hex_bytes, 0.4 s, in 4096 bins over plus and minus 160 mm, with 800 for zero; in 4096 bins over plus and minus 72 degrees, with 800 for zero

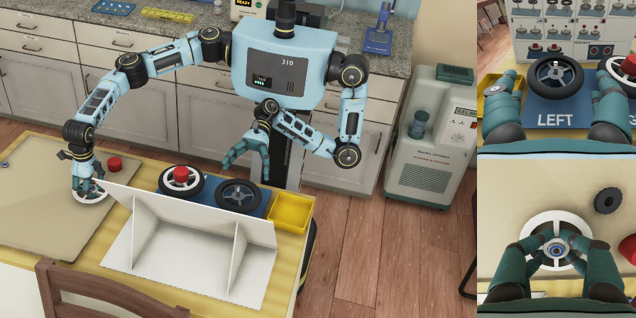R -416 1091 1128, 0 100 0, 32 0 95, 4, tips 20 -9 128, 19 11 129, -19 18 131, -19 -19 131. L 63 1003 1146, -30 38 -88, -95 0 32, 112, tips 19 66 131, 19 -66 131, -19 -66 131, -19 66 131. Base. Camera 1112, 3 64 76, 100 -4 0

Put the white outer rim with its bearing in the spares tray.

800800800800800800DC880A6FF8587FA9668987FA9B38B77FA63E8BE800800800800800800000800800800800800800800800800800800800800800800
